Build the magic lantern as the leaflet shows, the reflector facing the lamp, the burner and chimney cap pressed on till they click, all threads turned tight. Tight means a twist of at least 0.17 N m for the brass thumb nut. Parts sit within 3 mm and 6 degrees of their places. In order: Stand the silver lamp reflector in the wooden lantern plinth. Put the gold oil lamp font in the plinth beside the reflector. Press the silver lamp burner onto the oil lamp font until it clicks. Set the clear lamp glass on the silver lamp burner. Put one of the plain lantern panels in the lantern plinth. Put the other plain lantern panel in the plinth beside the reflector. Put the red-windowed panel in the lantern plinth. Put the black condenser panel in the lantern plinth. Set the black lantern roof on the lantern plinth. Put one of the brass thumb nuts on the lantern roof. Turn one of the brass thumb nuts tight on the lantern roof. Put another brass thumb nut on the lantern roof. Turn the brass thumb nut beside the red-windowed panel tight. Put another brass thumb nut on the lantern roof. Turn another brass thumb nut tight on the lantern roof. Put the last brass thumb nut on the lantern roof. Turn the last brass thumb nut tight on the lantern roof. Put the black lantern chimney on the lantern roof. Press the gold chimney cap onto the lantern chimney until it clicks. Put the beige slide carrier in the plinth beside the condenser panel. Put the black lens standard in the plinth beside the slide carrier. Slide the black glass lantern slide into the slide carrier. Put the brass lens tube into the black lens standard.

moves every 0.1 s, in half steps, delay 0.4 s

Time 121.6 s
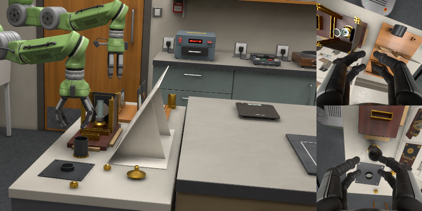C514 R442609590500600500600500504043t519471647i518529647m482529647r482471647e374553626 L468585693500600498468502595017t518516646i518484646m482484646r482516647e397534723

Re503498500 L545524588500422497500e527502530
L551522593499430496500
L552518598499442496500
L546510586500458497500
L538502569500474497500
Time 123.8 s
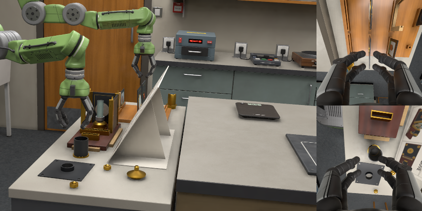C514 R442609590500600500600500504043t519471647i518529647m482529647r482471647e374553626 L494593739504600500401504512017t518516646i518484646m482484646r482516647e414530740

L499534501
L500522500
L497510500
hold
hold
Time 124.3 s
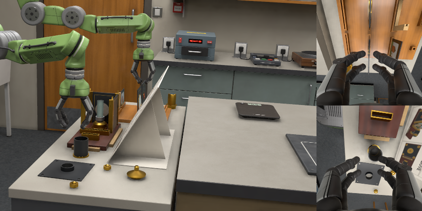C514 R442608590500600500600500504043t519471647i518529647m482529647r482471647e374553626 L493601739504600500401504512017t518516646i518484646m482484646r482516647e413534740

Lt500498500i500502500m500502500r500497500
Lt500496500i500504500m500505500r500495500
Li500504500r500495500
Lt500496500i500505500m500505500r500494500
Lt500496500i500505500m500505500r500494500
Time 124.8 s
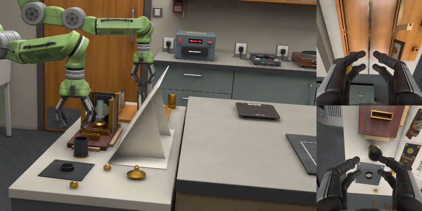C514 R442608590500600500600500504043t519471647i518529647m482529647r482471647e374553626 L493603739505600500401505512016t518516646i518484646m482484646r482516647e413535740

Lt500496500i500505500m500505500r500494500
Lt500496500i500505500m500505500r500495499
Lt500496500i500505500m500500499r500499499
Lt500496498i500508497m500509496r500490496
Lt500485491i500524486m500526485r500473485
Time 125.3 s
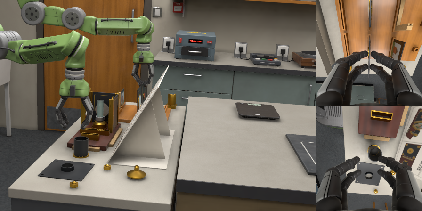C514 R442609590500600500600500504043t519471647i518529647m482529647r482471647e374553626 L493603739505600500401505512002t518509646i518491647m482491647r482508647e413534740

Lt500474483i500537473m500539473r500461472
Lt500472481i500540468m500541468r500458466
Lm500541469r500458467
Li500539470
hold
hold
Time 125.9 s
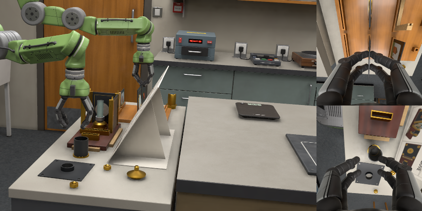C514 R442609590500600500600500504043t519471647i518529647m482529647r482471647e374553626 L493603739505600500401505511000t518506645i518494646m482494646r482506646e413535740

L497490500
L497478500
L496464501
L492452500
L483432497
L467418490
L445414473
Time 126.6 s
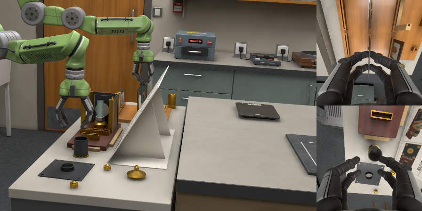C514 R442609590500600500600500504043t519471647i518529647m482529647r482471647e374553626 L493600739505600500401505512000t518506645i518494646m482494646r482506646e412533740

L425422453500498503500
Re503498500 L420434430500498506500e451486476
Re503496500 L425446414e462500470
Re503496500 L439458399500500506500e479500465
L454468388499500507500e493492459
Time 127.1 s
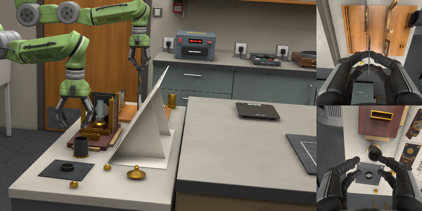C514 R442609590500600500600500504043t519471647i518529647m482529647r482471647e374553626 L484580735506600500401506511000t518506645i518494646m482494646r482506646e402527737

L466472381499500507500e504478453
Re501508499 L475474378500500506500e511468449
L475474378e511468446
L468476380500498503500e510474445
L454476385e502484448
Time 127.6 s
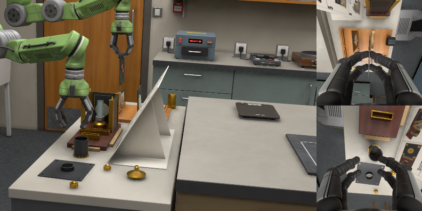C514 R442609590500600500600500504043t519471647i518529647m482529647r482471647e374552626 L468567708503600500401503511000t518506645i518494646m482494646r482506646e395525727

L439482394
L420490414
Re504498499 L405498433e455514483
Re504496499 L407508460e456532496
L421516480t500474483i500540469r500459468
